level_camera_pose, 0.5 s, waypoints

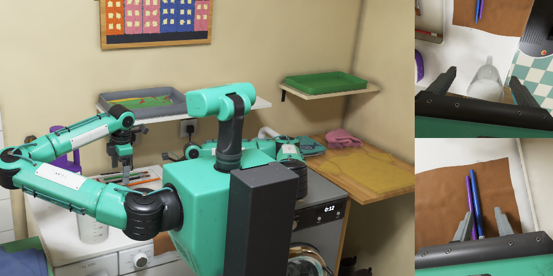R -121 951 1710, -49 83 -25, -49 -2 87, 40. L -263 766 1538, -5 100 8, 47 10 -87, 101. Base. Camera 991, 2 38 93, 100 -5 0
R470738677451583475451498587040 L434691635495600508547510413101 B500500500

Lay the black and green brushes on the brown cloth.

R453737697451584475451498587048 L434692635495600509547510412101
